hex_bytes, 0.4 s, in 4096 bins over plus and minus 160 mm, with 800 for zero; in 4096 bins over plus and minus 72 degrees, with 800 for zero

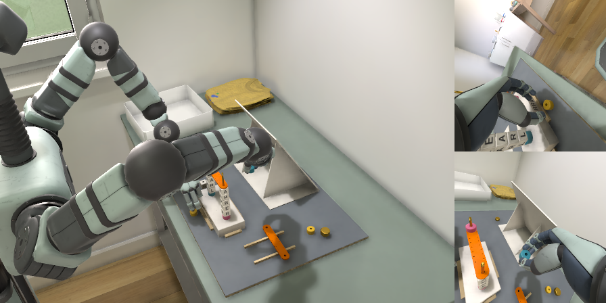R 9 673 868, -33 92 24, 58 0 81, 14, tips 12 27 104, 20 53 105, 5 54 105, -8 36 47. L -155 812 908, 16 99 6, -37 0 93, 34, tips 12 -16 104, 20 -63 105, 5 -63 105, -8 -34 55. Base. Camera 1629, -4 58 81, 100 7 0

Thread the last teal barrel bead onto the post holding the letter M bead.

A335F383985780C740FFF7F379483080582481280582E80F8008008008128048427F97FD820930800800800800800800800800800800800800800800800
